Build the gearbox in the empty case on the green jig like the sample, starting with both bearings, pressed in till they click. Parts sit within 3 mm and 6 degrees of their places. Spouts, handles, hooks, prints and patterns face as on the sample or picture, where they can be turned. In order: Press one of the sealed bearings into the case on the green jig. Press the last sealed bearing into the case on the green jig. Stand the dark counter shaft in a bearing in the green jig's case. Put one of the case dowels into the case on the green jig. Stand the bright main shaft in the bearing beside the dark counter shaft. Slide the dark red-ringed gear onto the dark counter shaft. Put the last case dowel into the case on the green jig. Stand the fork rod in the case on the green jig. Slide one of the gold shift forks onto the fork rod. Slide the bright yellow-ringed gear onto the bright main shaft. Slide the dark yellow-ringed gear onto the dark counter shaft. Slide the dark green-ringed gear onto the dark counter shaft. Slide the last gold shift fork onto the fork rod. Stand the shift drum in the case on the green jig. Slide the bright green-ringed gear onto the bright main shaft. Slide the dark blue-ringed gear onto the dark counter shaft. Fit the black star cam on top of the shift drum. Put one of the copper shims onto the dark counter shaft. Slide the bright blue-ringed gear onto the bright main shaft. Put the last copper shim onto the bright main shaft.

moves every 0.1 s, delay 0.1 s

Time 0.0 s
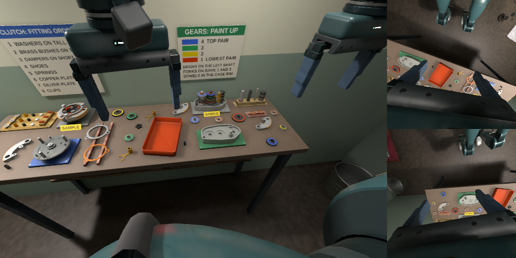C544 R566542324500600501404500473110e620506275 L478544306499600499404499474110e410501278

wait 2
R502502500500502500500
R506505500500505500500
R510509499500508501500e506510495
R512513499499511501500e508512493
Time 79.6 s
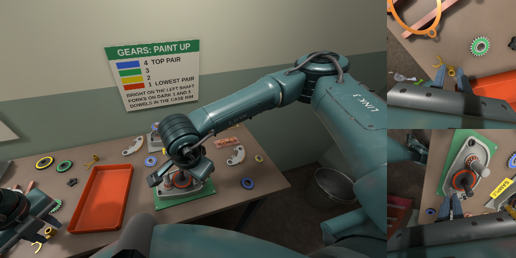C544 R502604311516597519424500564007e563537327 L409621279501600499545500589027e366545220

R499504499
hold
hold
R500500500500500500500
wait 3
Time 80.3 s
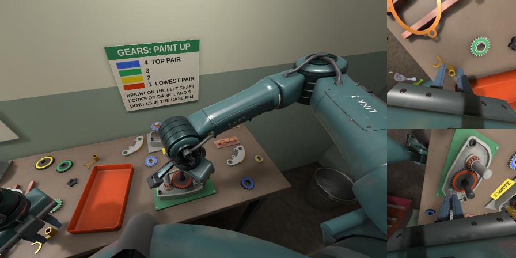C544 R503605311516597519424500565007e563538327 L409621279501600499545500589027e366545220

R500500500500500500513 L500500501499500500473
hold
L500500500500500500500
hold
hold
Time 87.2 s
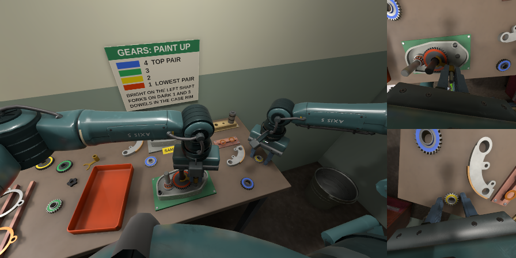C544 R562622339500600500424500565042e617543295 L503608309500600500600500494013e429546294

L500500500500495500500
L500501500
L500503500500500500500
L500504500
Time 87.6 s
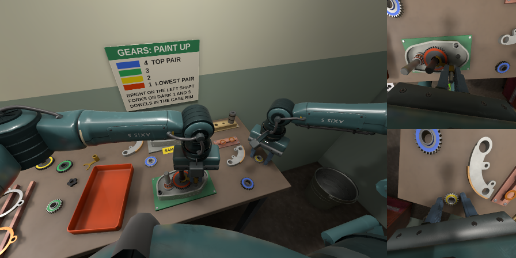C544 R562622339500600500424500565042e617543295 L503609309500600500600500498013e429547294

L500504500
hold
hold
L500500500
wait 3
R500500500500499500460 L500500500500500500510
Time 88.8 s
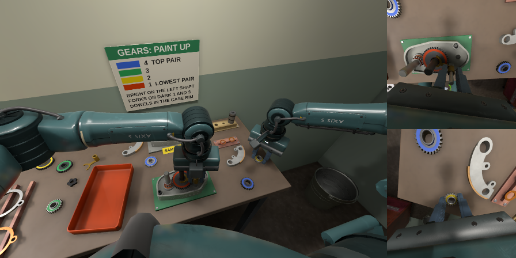C544 R562622339500600500423500564028e617543295 L503610309500600500600500498021e429547294

hold
L500497500
L500489500
R500497500 L500479500
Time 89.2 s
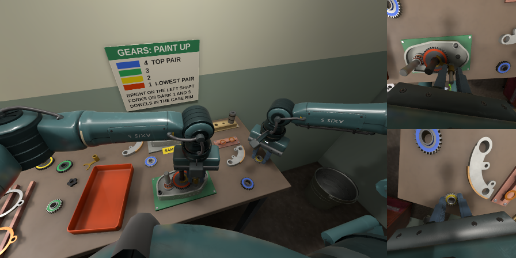C544 R562622339500600500424500565028e617543295 L503607309500600500600500498021e429546294

R500489500 L501469500
R497477500 L497466500500502500500
R492462499 L487474502500508500500
R484455497500501499500 L473485505499515500500
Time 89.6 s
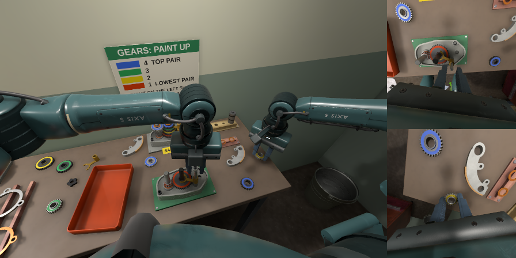C544 R560613339500600500424500564028e618541294 L500595310500600500600500493021e426539294

R472458495500502499500 L458495507498521500500
R460467493 L449501509499524500500
R452479491500501500500e476492528 L446505509499525500500
R448487488500502500500e469492532 L445507509499527501500
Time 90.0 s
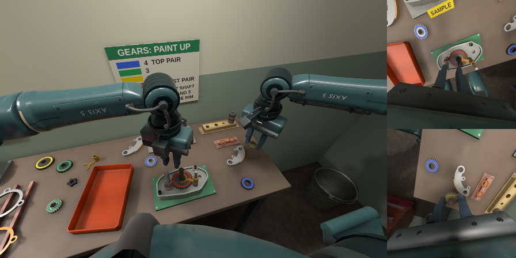C544 R544598336500600501425500566028e611537302 L480594313500600498592499460021e410539288

R447492486e465494532 L445508509499527501500
R448494485500501501500e464496529 L446509509499526501500
R448494482500502501500e461496527 L446509509499526502500
R448495479 L446510509499526502500
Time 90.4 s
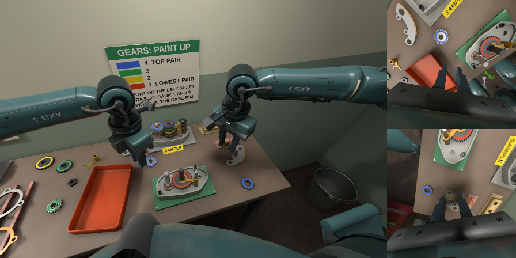C544 R524596330500600501426500568028e599536313 L460598317499600497573499431021e398540281

R449494477499501500500 L445510509499526502500
R451493477500501500500 L446509509499526502500
R452495475500502500500 L446509510499527502500
R452497476 L446509510500527501500
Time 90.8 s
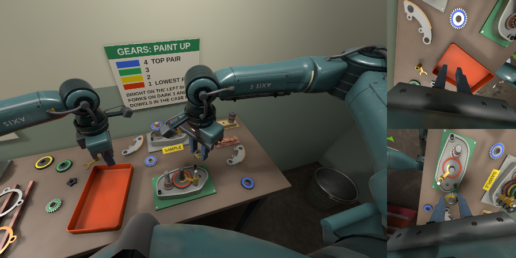C544 R499592319501600500428500570028e573533324 L433602322495600497536499407021e385541269

R454501477500501501500 L446509510500526501500
R461506479500501501500e459501505 L446509510500526502500
R474511486e471502502 L446509509500527502500
R487512493 L446509509500527502500
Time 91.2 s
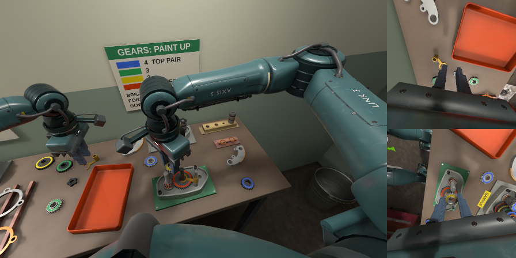C544 R483595311500600500429500571028e556534327 L410606326493600500498499400021e379542261

R496507498 L447510510501526502500
L448509510501526502500
R500500500500501500500 L449509509501526502500
L450510509501525502500
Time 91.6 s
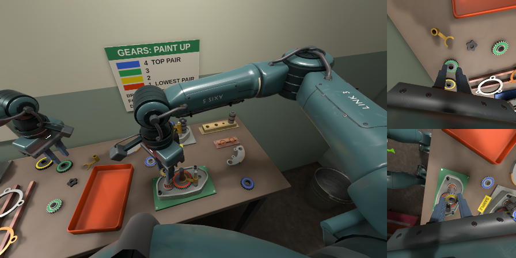C544 R482597310500600500429500571028e554535327 L390610330491600503465500406021e376543257

L452511509501524501500
L458512508501522501500
L471511506501516501500
L484509503500510501500
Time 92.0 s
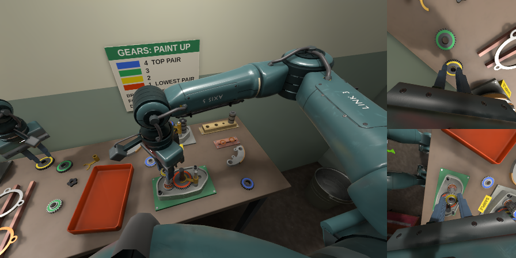C544 R482597310500600500430500571028e554535327 L370616334492599508435501424021e376546256

L493504502500505501500
hold
hold
hold
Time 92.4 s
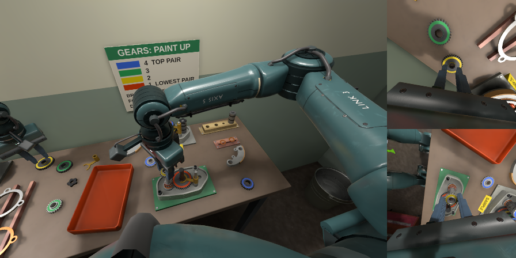C544 R482597310500600500430500571028e554535327 L368617334492599508432500427021e377547256

R500501501
R500502502500500501500
R500504502
R500505501
R500505500
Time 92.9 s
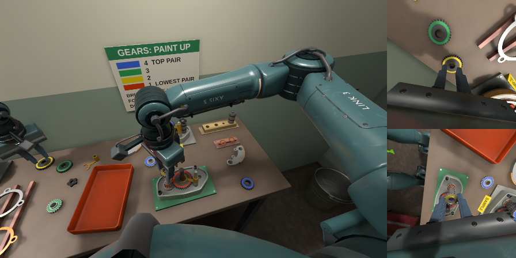C544 R482598311499600500430499571028e555536327 L368617334492599508432500427021e376547256

R500505499
hold
R500501500
hold
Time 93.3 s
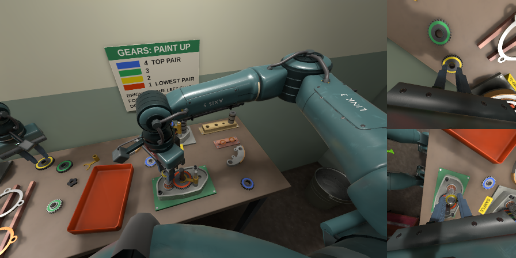C544 R482600311499600500430499571028e555537327 L368617334492599508432500427021e377547256

hold
R500505500 L500501500500500500540
R500511500 L499501500500500500540
R499517500 L499502501500500500540
R500519500 L499502501500500500532
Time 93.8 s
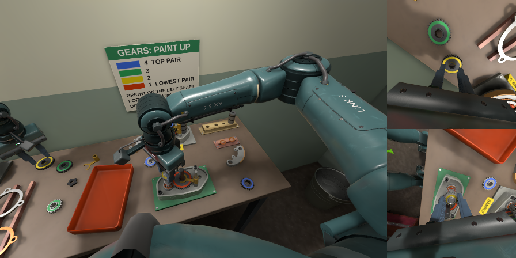C544 R482603311499600500430499571028e554539327 L367617334492599508432500427038e377547257

R500517500 L499503501
R500513500 L499503500
R500508499 L499503500
L498502501
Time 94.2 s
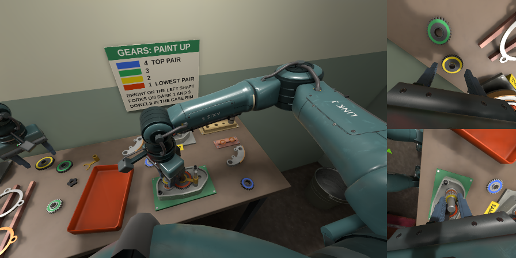C544 R482610311499600500430499571028e554542327 L367618335492599508432500427066e377547257

L499503501
L499505501
L499509501
L499512501
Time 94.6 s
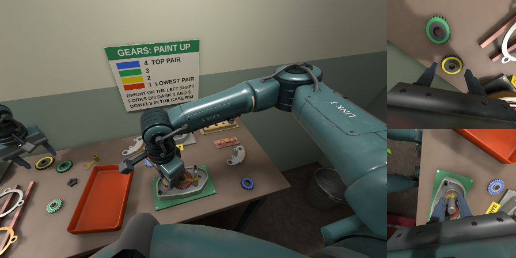C544 R482610311499600500430499571028e554542327 L367620335492599508432500427066e378548258

L500509500
hold
hold
hold
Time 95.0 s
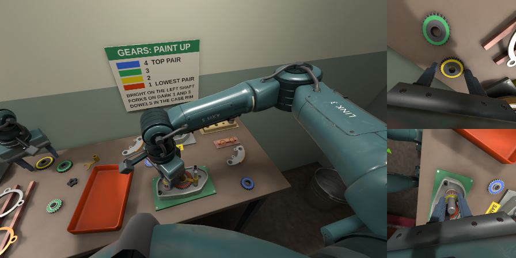C544 R482610311499600500430499571028e554542327 L367623335492599508432500427066e378550258

R500500500500500500511 L500500500500500500460
L500500500500500500460
L500500500500500500460
L500500500500500500460
R500500500 L500500500500500500490
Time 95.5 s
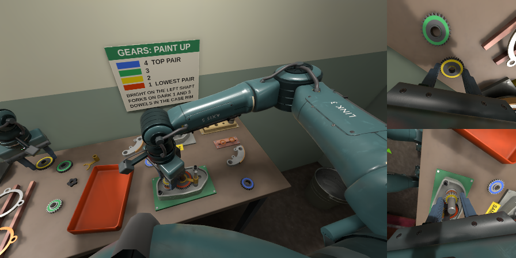C544 R482610311499600500430499571039e554542327 L367623335492599508432500427052e378550258

L500500500500500500490
R500496500 L501495500500500500490
R500488500 L502487500
R503475503500499499500 L511478498500498500500
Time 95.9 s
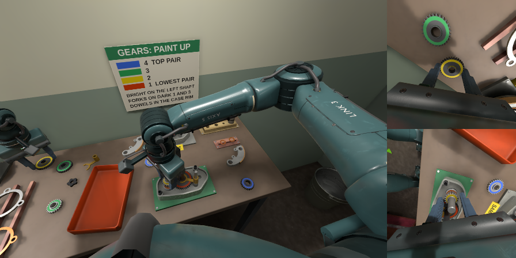C544 R482607311499600500430499571039e554541327 L367621335492599508432500427052e378548258

R507462508501497498500 L527473495500496500500
R514459517502496498500 L541472493500495500500e494483492
R523465528503496497500 L548477492500495500500
R530477536503496497500 L551483491500495500500
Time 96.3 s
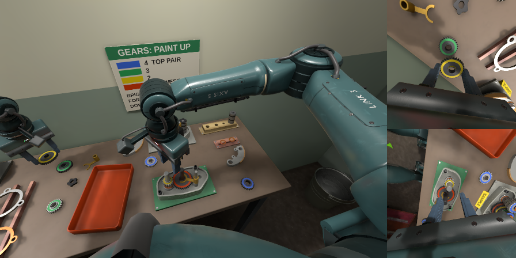C544 R488592318502600503426500568039e560532327 L382610332491599508437500423052e375542255

R532487540502495498500 L552487491499495500500
R534495542502495498500 L553489491499495499500
R535500543503495497500 L554490491500495499500
R535503543503496497500 L554490491500495500500
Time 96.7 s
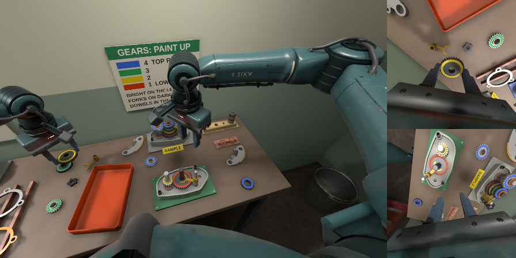C544 R503588336505600507422500562039e574531324 L405605328490599507443500418052e377541257

R534505543503496498500e523499493 L553491491500495500500
R534507542503495498500 L553491491500494499500
R534506542504495498500 L553491491500494499500
R534507541504496498500 L553491491500495500500
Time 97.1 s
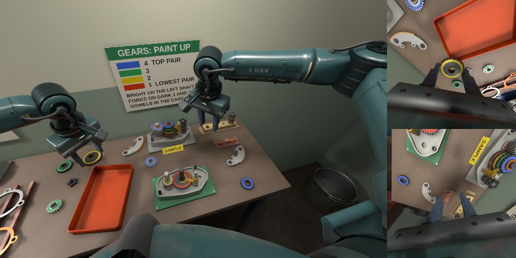C544 R518591354508599511418500557039e583532321 L428601324490599506450500414052e382540266

R534507542503496498500 L553491491500495500500
R533507541503495498500 L552491491499495500500e524494527
R532507540503495498500 L553491491500495499500e527493526
R532508539503496498500 L554491491500495499500
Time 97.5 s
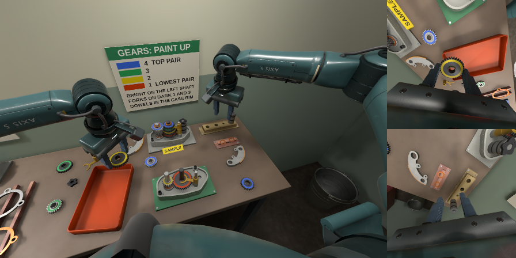C544 R533594372510598516414500551039e588534319 L451597319489599505456500410052e393538277

R530509538504496498500 L553492490500495500500
R525509532503496498500 L552492491500495500500
R517509522502498499500 L551493491500495499500
R508507512502499500500 L550496491500495499500
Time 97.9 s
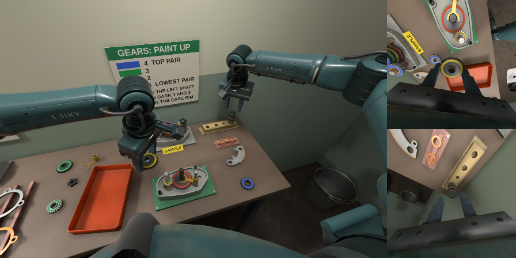C544 R544598385511597520412501547039e588536319 L473594315489599504463500407052e409537288

R503503504 L548500491500495500500
L540504492500496500500
L526508495500497500500
L513508498
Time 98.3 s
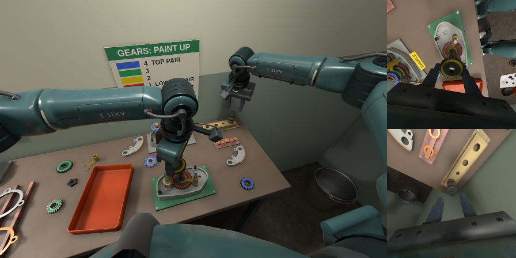C544 R544599386511597521411500546039e588537319 L490596312488599503469499405052e423538293

hold
hold
hold
hold
L500500500
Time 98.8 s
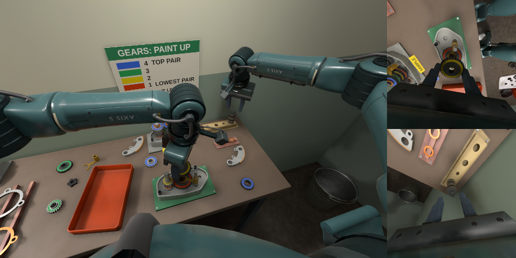C544 R544599386511597521411500546039e588537319 L491597312488599503469499405052e424539294

L500502500
L500504501
L500505501
L500505500
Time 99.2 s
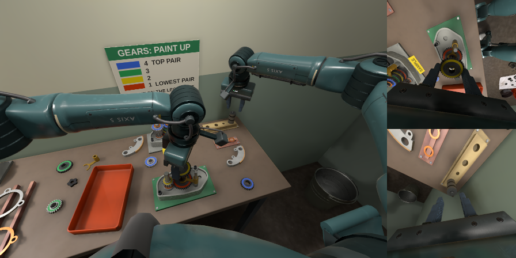C544 R544599386511597521411500546039e588537319 L491599312488599503469499405052e424540294

L500505500
L500505500
hold
hold
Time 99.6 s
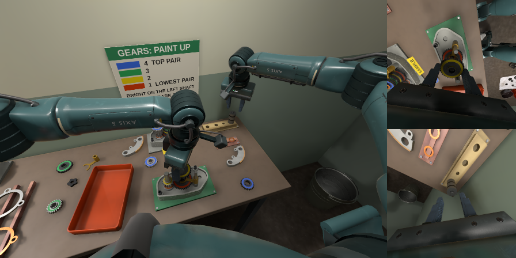C544 R544599386511597521411500546039e588537319 L491601312488599503469499405052e424541294

hold
L500505500
L500511500
L500516500
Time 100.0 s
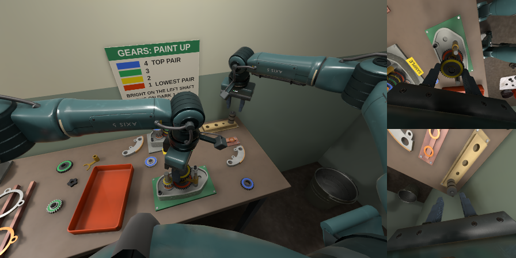C544 R544599386511597521411500546039e588537319 L491603312488599503469499405052e425542294

L500518500
L500517500
L500513500
L500507500
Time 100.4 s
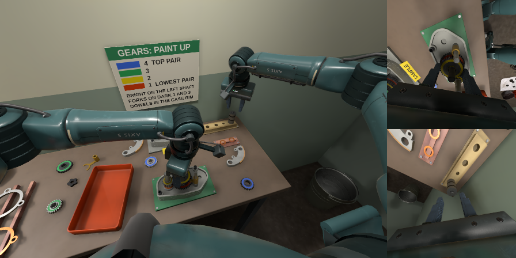C544 R544599386511597521411500546039e588537319 L491610312488599503469499405052e425546293

hold
hold
hold
L500500500
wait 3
L500500500500500500510
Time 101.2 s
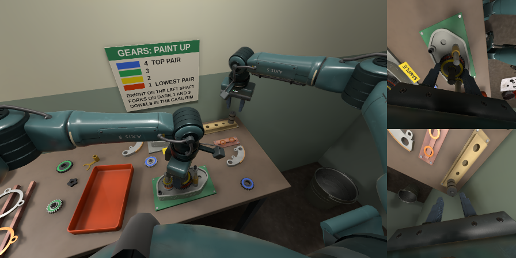C544 R544599386511597521411500546039e588537319 L491610312488599503469500405052e425546293

L500500500500500500507
hold
hold
L500497500
L500489500
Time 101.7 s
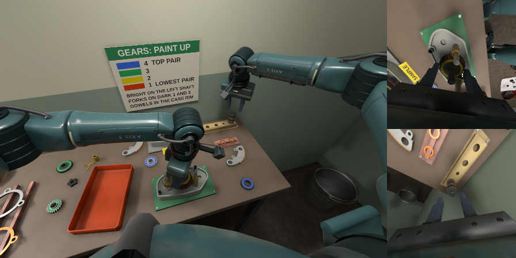C544 R544599386511597521411500546039e588537319 L491610312488599503469500405059e425545294

L499478500500500499500
L496465500
L488463502499500499500
L474474505499500499500
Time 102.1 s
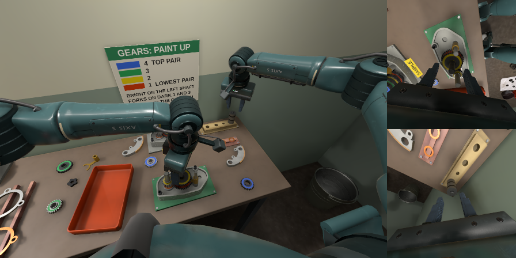C544 R544599386511597521411500546039e588537319 L490599312489599503469500405059e421539293

L461491507499500498500
L452503508
L448509508500500499500
L448512508500500499500
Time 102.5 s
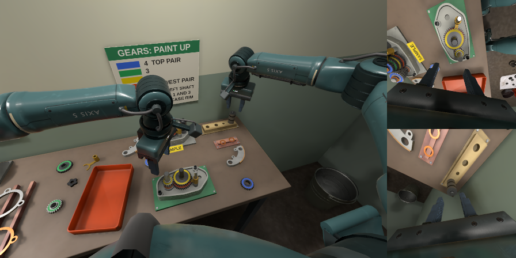C544 R544599386511597521411500546039e588537319 L472596315492600502469500405059e405539286

L447512509499500499500
L448511509499500499500
L448511509500500498500
L448512508
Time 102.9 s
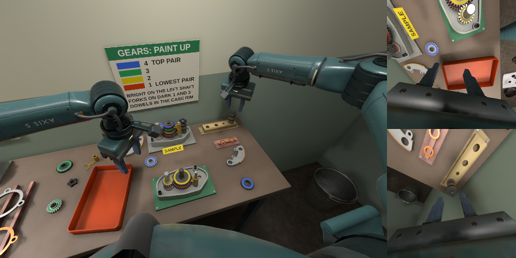C544 R544599386511597521411500546039e588537319 L450601319494600501469500405059e390541274

L447512509499500499500
L448511509499500499500
L447511509500499499500
L447511508500499499500
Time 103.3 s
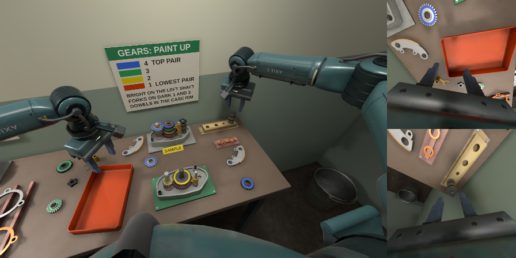C544 R544599386511597521411500546039e588537319 L427606323497600501469500405059e381543264

L448511508500500499500
L447511509499500499500
L448511509500500498500
L450513508500500498500
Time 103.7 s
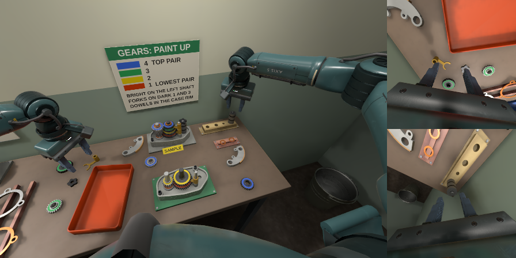C544 R544599386511597521411500546039e588537319 L404611327499600500470499405059e377545258

L458514506
L472513505
L485511502500500500500
L494506501
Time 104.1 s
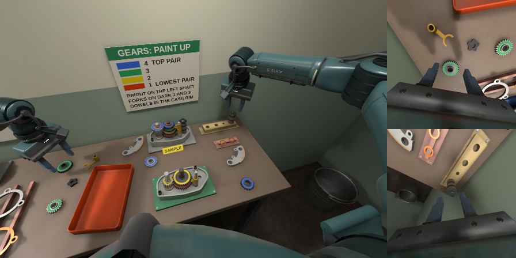C544 R544599386511597521411500546039e588537319 L390616330501600500470500405059e377547257

hold
hold
hold
hold
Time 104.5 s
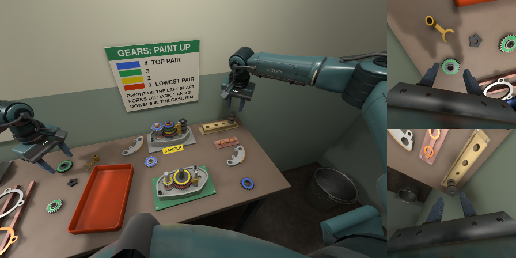C544 R544599386511597521411500546039e588537319 L388617330501600500470500405059e377548257

L499505501
L497511502
L498515502
L499514501
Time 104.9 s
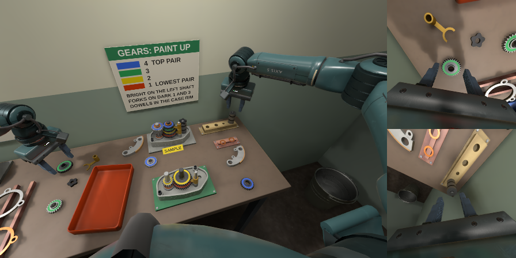C544 R544599386511597521411500546039e588537319 L387621330501600500470500405059e378550258

L500508500500501501500
hold
L500500500500500500500
hold
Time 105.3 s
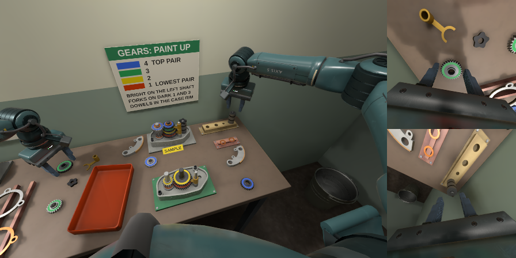C544 R544599386511597521411500546039e588537319 L387623331500600500469500405059e378550258

L500500500500500500460
L500500500500500500460
L500500500500500500460
L500500500500500500460
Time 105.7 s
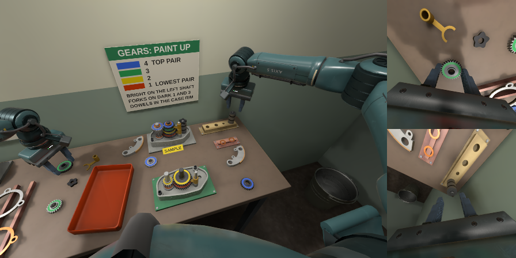C544 R544599386511597521411500546039e588537319 L387623331500600500469500405046e378550258

L500500500500500500490
L500500500500500500490
L500498500500500500490
L502491500e499493501
L506482499500499500500
L520474497
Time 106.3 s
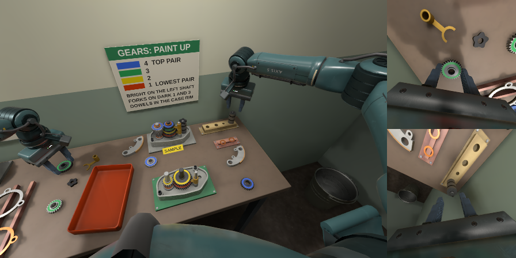C544 R544599386511597521411500546039e588537319 L388621330500600499469500405046e378548258

L536471494500499500500
L546473493500498500500
L550478492
L553484492499499499500
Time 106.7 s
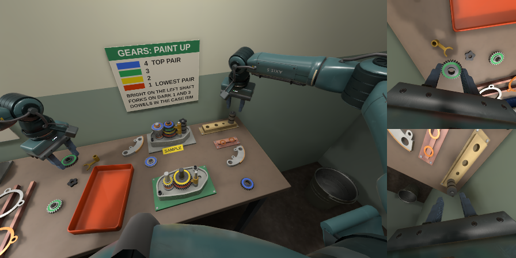C544 R544599386511597521411500546039e588537319 L401611328500600500471500404046e377545258

L555486492499499499500
L554488491500498500500
L554488491500498500500e514494520
L555488491e517495522
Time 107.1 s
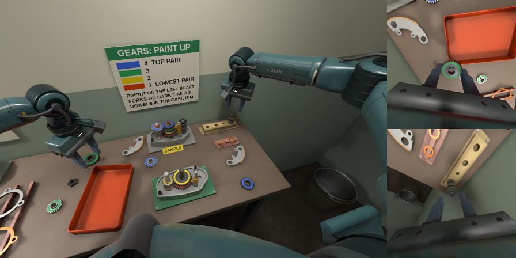C544 R544599386511597521411500546039e588537319 L427604324500600499474499403046e382542266

L555489491500499500500e519496523
L555490491500498499500e523496525
L555489491500498499500e526495526
L554488492500498500500
